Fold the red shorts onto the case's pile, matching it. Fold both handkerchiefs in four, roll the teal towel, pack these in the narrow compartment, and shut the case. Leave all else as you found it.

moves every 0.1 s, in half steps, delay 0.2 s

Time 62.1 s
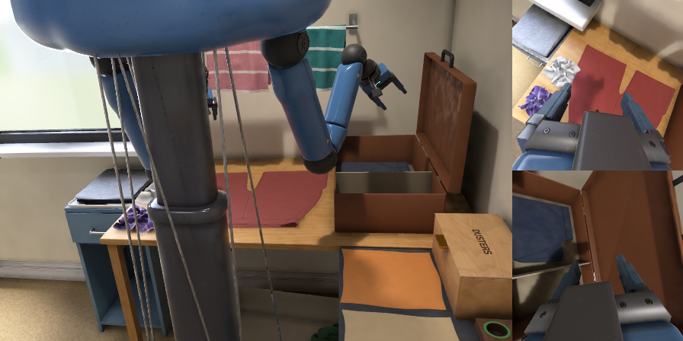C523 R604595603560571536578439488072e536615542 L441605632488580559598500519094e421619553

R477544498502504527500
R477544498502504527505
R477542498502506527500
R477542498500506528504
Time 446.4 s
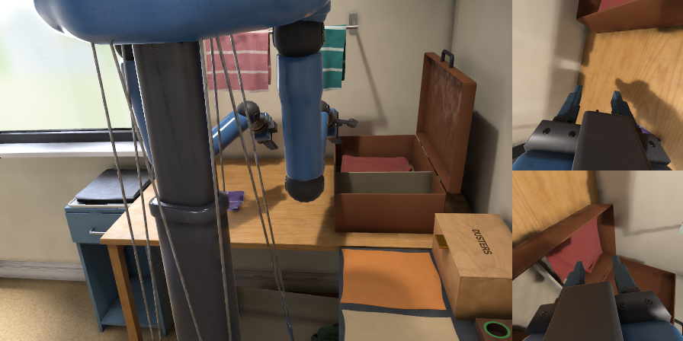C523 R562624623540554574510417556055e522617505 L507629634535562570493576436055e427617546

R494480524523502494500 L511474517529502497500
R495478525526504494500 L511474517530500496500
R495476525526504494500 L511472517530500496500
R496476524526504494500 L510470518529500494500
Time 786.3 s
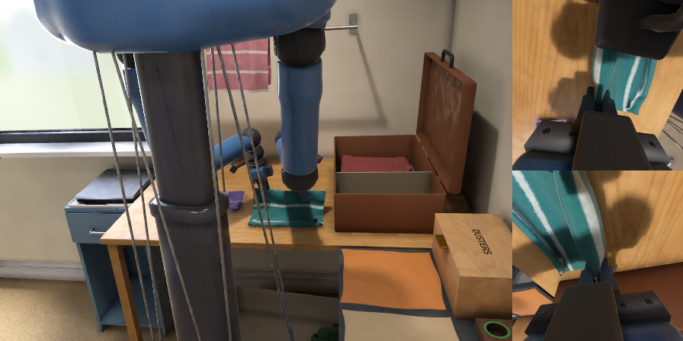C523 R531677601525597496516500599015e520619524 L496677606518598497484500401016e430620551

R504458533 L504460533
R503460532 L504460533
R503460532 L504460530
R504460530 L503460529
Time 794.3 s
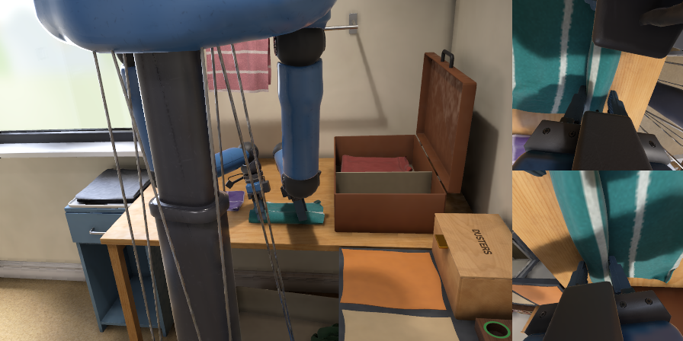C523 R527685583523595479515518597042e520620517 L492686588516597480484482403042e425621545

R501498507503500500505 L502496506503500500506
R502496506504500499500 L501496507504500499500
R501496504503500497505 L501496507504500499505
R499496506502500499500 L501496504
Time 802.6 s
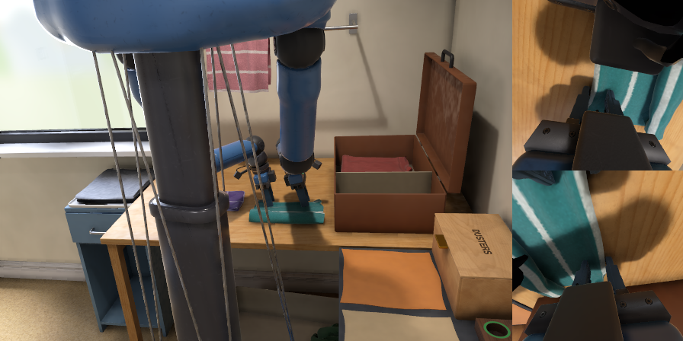C523 R531688615526597495516501599031e520613540 L498688620519598495485498401031e438617562

hold
hold
R501504502500500500494 L500504500500500500493
hold
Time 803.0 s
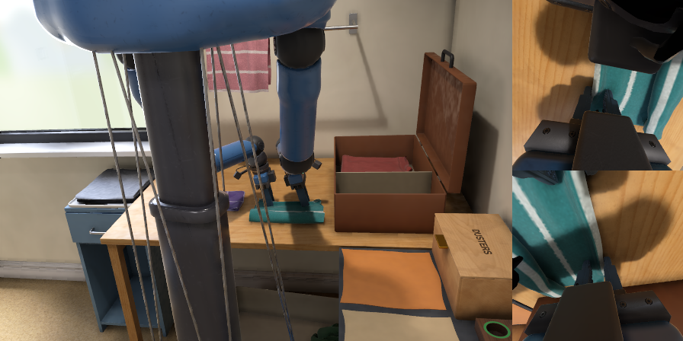C523 R531688615525597494516502599025e520613540 L498688619519598496485499401025e437618561

hold
hold
hold
hold
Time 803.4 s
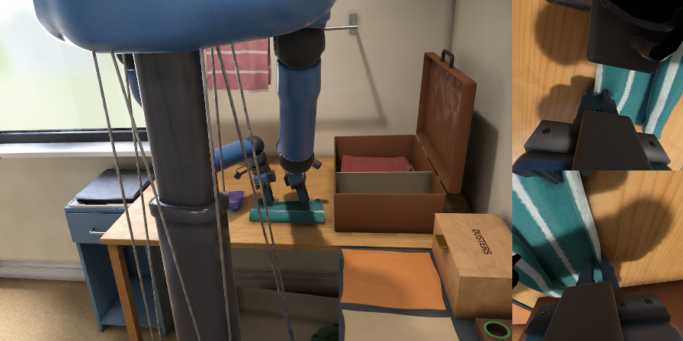C523 R531688615525597494516502599019e520613541 L498688619519598496485499401018e437618561

R502504499500500500493 L501504502500500500494
hold
R501504502
R501504502500500500504
hold
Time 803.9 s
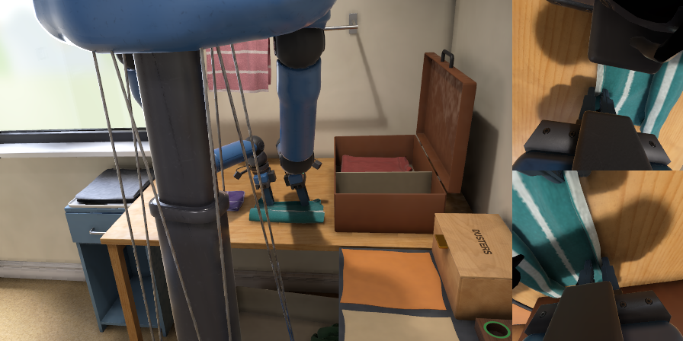C523 R531688615525597494516502599012e520613541 L499688619519598496485499401012e437618561

hold
R500504500502500499494 L500504500500500500494
R500504500502500499494 L500504500500500500494
R502504499500500500494 L500504500500500500494
hold
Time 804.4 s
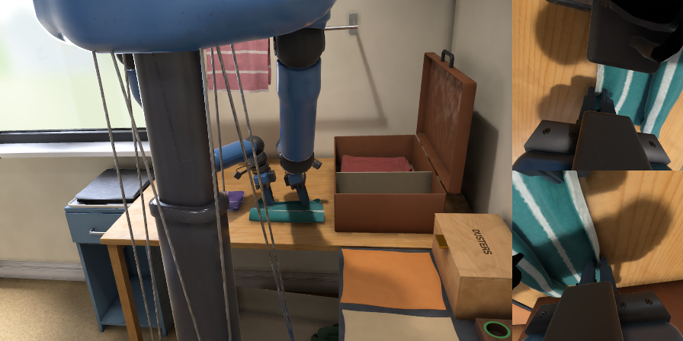C523 R531688615526597495516501599013e520613540 L499688619519598496485499401012e437618561

R503504500500500500495 L501504502500500500495
L501504502500500500495
R502506499
hold
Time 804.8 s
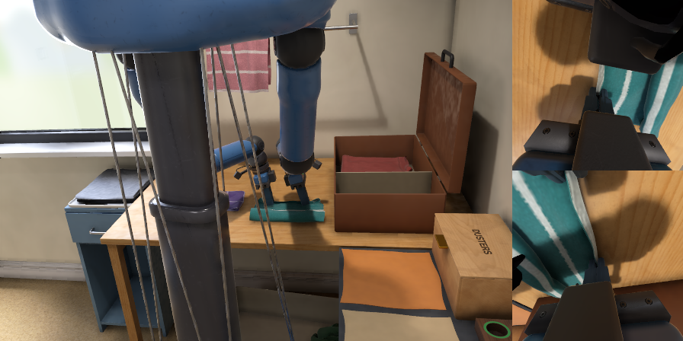C523 R532688615525597495516501599004e520613540 L499688620519598496485499401003e437617561

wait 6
L500506500
hold
L500504500
hold
hold
hold
hold
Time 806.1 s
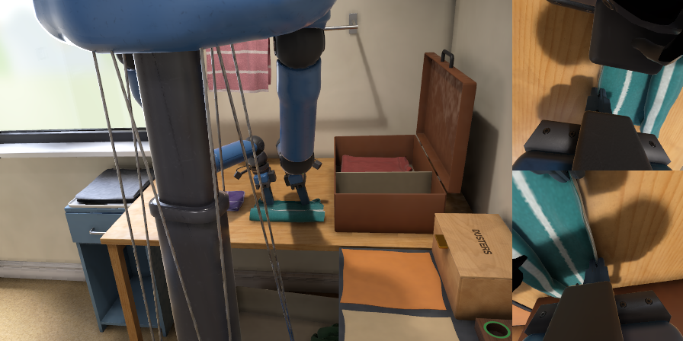C523 R532688615525597495516501599002e520613540 L499688620519598496485499401003e437618561

L500506500
hold
hold
L500504500
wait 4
L500506500
hold
hold
L500504500
R502508499
hold
R502506499
L500506500
hold
hold
L500504500
hold
hold
hold
L500506500
hold
hold
L500504500
hold
hold
hold
L500506500
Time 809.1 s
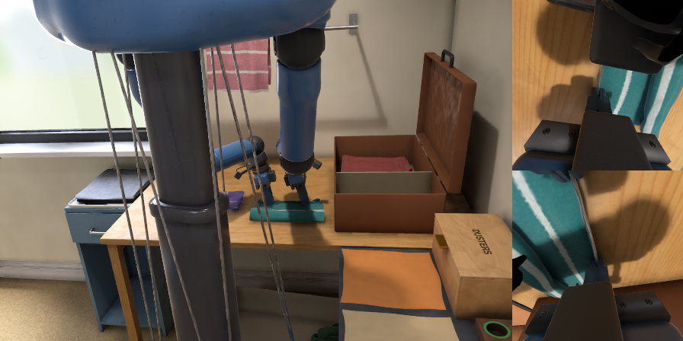C523 R532688615525597495516501599002e520613540 L499688620519598496485499401003e437618561

hold
hold
R502508499 L500504500
hold
R502506499
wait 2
R501496494 L497496497
R498486491 L498484494501502502500
R498478491 L499476493
R500476490 L498476491
R498476488502500499500 L497476490502500499500
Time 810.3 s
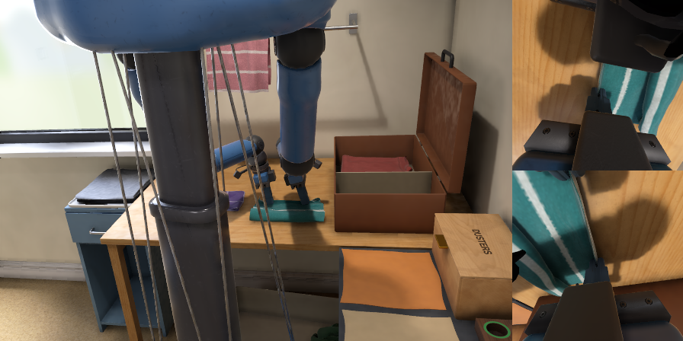C523 R531685614525597495515501599002e520614538 L498685619518598496484499401003e437618560

R497478487 L495476488
R497478487504500499500 L497478487503500500500
R498478486 L497480487506500501500
R499482483504500499500 L496480483
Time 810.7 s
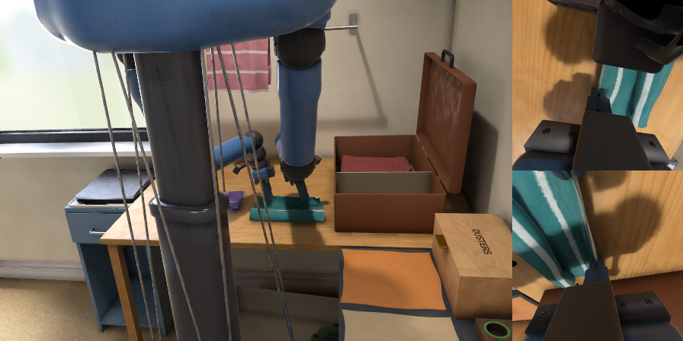C523 R531681611526597496515500599002e520616533 L498681617519598497484500401003e434619557

R497482481504500499500 L496480483504500499500
R496480480506500498500 L497482481507500499500
R497480481506500498500 L497480481
R497482481504500499500 L496482480504500499500
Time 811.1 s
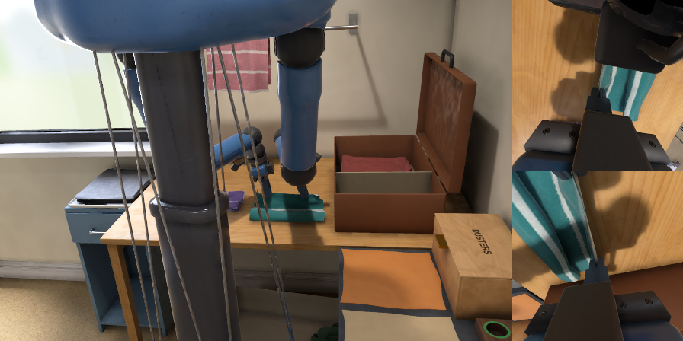C523 R530676608526597500515496599002e520618527 L497676613519598501484504401003e431620553

R496484480504500499500 L496484480506500498500
R496486480507500499500 L495486478507500499500
R496490477507502499500 L495488478506500501500
R498490476504502499500 L495492475504502499500
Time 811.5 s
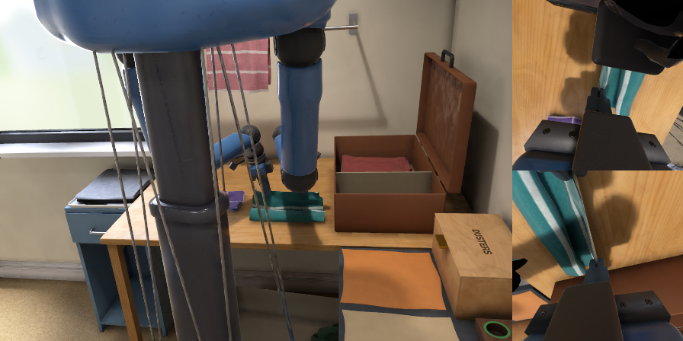C523 R529673603527596504515492598002e520619520 L496673608520598506485509402003e428621548

R498492476504500499500 L495492475504500499500
R495494475506500498500 L495492475506500501500
R495494475506500498500 L495492475507500499500
R497492474506500498500 L495494475506500498500
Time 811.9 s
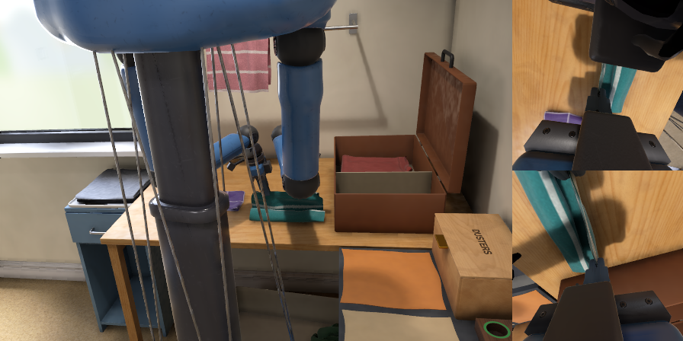C523 R529671598527596508516487598002e521621513 L496671603520597510485513402003e424621544

R498492476504500499500 L496494477504500499500
R498496486503500500500 L497496484503500500500
L499498496
hold
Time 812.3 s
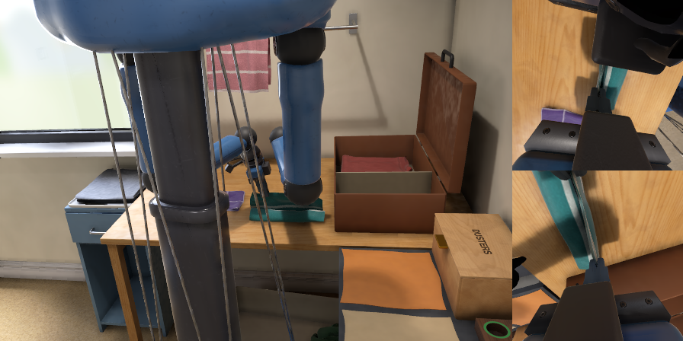C523 R528669593528595512516484597002e521621507 L495669598521597514485517403003e420621541

hold
hold
hold
R498502488504500499500 L498502488504500499500
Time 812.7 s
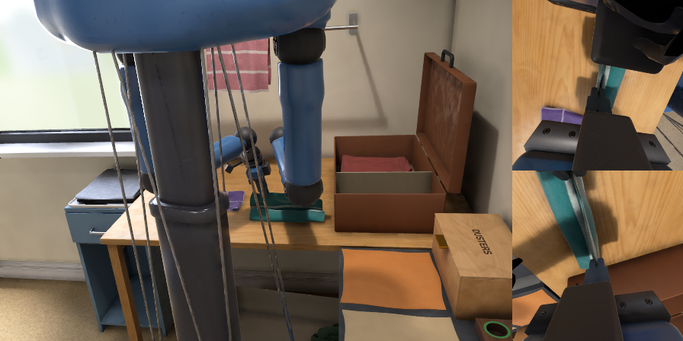C523 R528669593528595512516483597002e521621507 L495669598521597514484517403003e420621541

R496506480509500498500 L496506480507500499500
R495508475510500497500 L495506475510500500500
R496506477510500497500 L496506477509500498500
R498506478510500500500 L496508477509500498500
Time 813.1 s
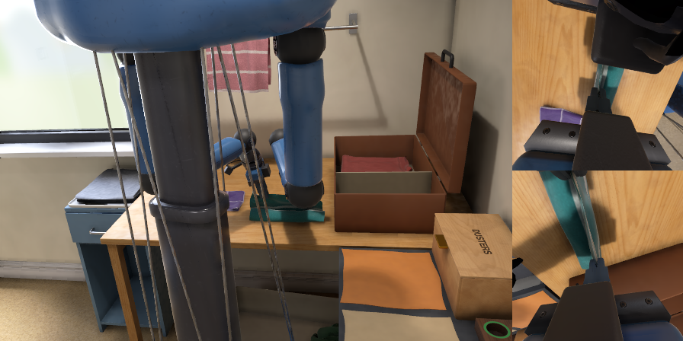C523 R527670590529594516516479597002e522621501 L494670595521596517485521403003e416621538

R495506478510500500500 L496506477509500498500
R495506478509500498500 L496506477509500498500
R496508477509500498500 L495508478509500498500
R496508477512500498500 L498508478510500497500
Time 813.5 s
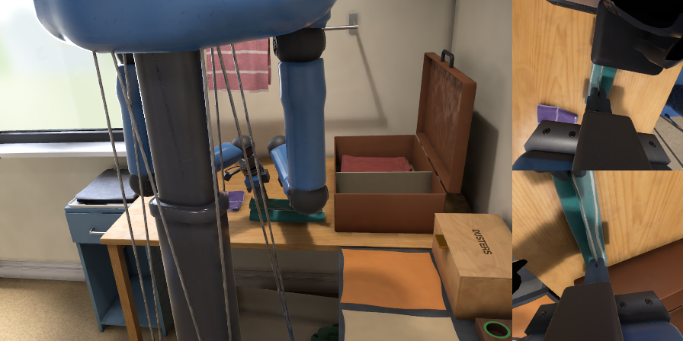C523 R526671585530593522515472595002e524621492 L494671590523594524485528405003e411620536

R496510480512500498500 L496510477512500498500
R496514480512500498500 L496512480512500498500
R497516481512498498500 L496516483512500498500
R497518481512498498500 L496520483512500498500
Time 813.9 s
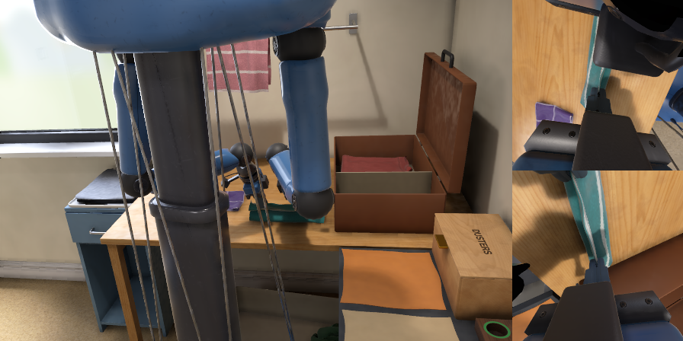C523 R526674580531590530515465592002e526619484 L493674585524592531485535408003e405619535

R496520483512500498500 L497522481512500498500
R497522484512500498500 L497520484510500497500
R497522484512500498500 L497522484510500497500
R498522486512500498500 L497522487510500500500
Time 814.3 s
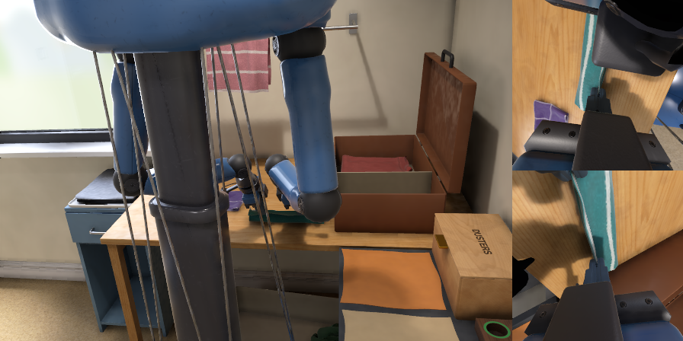C523 R525678576532587538514456589002e530617478 L492678581525588539486544411003e401619536

R498520488510500500500 L497520490510500500500
R499512496 L499512496
hold
hold
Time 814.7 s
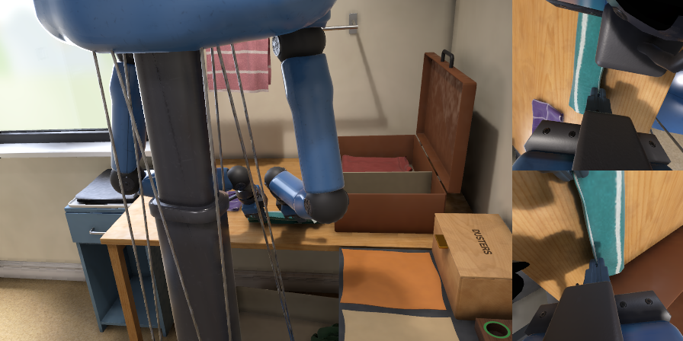C523 R525682573533584544513450585002e532616474 L492683579526585546487550415003e399618538

hold
R500504497499500498500 L499504496497502500500
R499508493496500498500 L499508493496502501500
R499510493494500499500 L499510493496500501500
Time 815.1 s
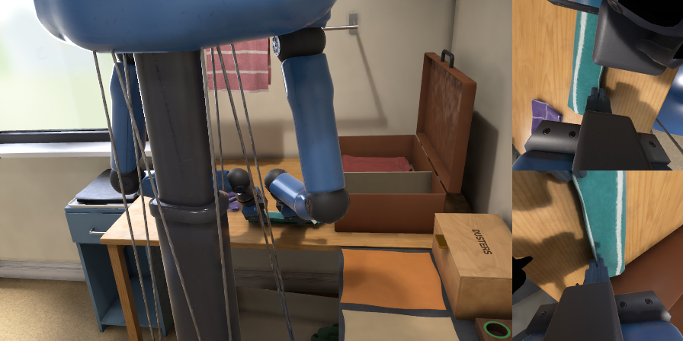C523 R525683573533584544513450585002e532616475 L492683579526585545487550414003e399618537

R499510493496500501500 L499508493496500501500
L499504496
hold
hold
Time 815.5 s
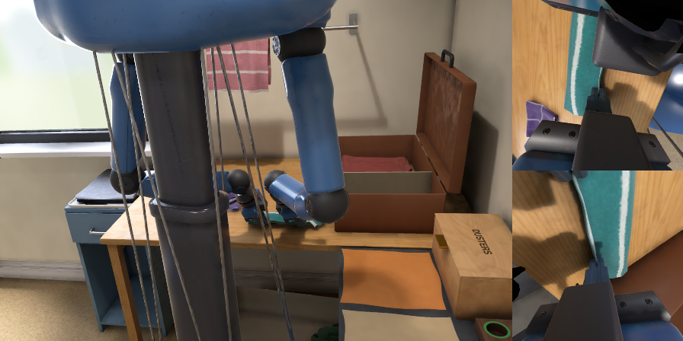C523 R524685572533585541513453587002e532616475 L492685577526587542486547413003e399618537

R502498499498502501510 L500500497500498500505
R500498497 L500500497500498500509
R499498498498500501500 L499500498497500500500
R499498498497500500506 L499498498497500500508
R500498497 L500498497
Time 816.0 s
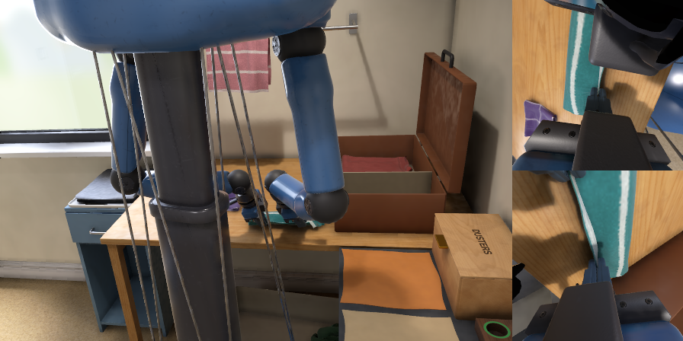C523 R524685572533586540514454587012e532616475 L492685577526587542486547413012e399618537

R500496497498500501503 L500498497498500501503
R499490496494500502500 L499490496494500502500
R499484493490500500503 L499482493490500500503
R499482493488500502500 L498480491490500500500
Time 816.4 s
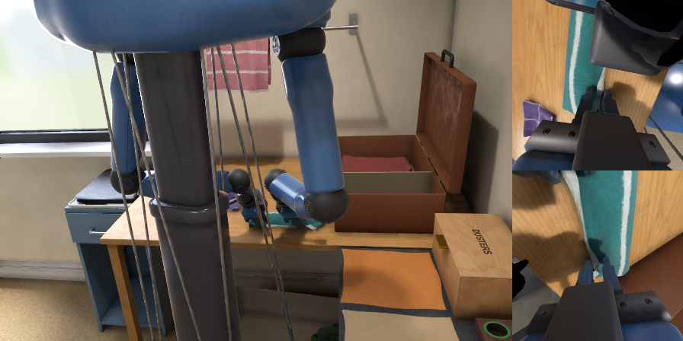C523 R524684571532587538515456588021e532616475 L491684576525588540486545412020e399618537

R498480494488500502504 L498480491488500502504
R496472498487500503500 L497472497486500502500
R496464501484500503504 L497466503484500503504
R496462501481500503500 L495462504483500504500
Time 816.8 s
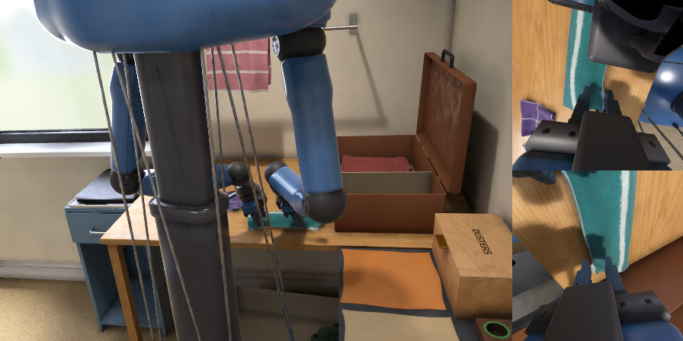C523 R524680570531590531515464592028e530617477 L491680574525591533486537408027e399618536

R494462505481500503507 L494462505483500504507
R490462516481506503500 L488462517481494503500
R485460528483512504506 L485460528481488503506
R483460535483514504500 L484460534481486503500
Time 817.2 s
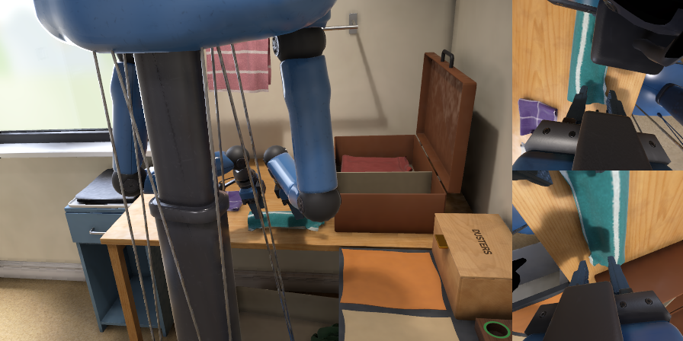C523 R523671570529594518516477596039e527619485 L490671576523595520486524404038e403619534

R484464534483514504500 L484464534484488503500
R491478520488508502500 L489478522491492502500
hold
R499498498
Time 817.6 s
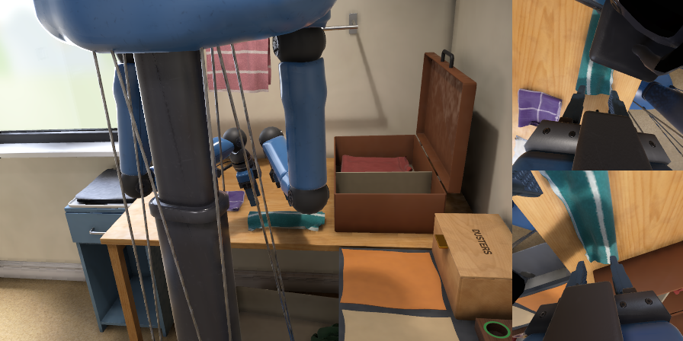C523 R519663578528596503526489596045e522621500 L486663583520597510495511401044e409620533

hold
hold
hold
R501502502
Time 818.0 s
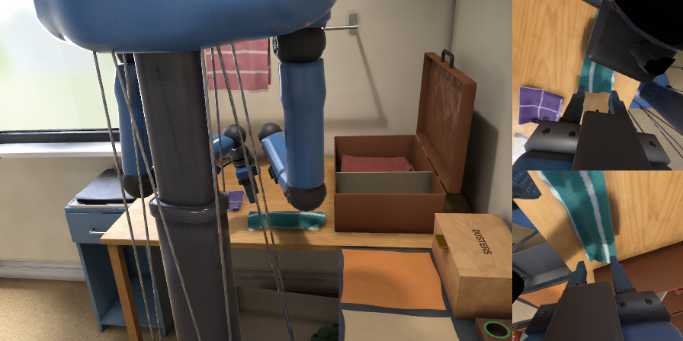C523 R519663577528596503526490596045e522621500 L486663582520598510495511401044e409620534

L501500502
hold
hold
hold
